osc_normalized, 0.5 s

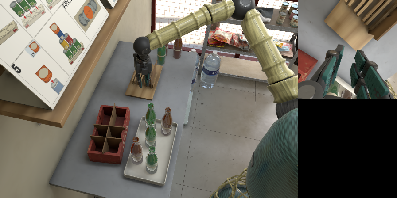R 781 -267 151, 0 1 -100, -86 -50 -1, 25. Camera 468 631 1167, 19 -60 -77, -95 -30 0

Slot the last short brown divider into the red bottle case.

[-0.075, -0.496, -0.013, 0.001, 0.001, -0.557, 0.55]
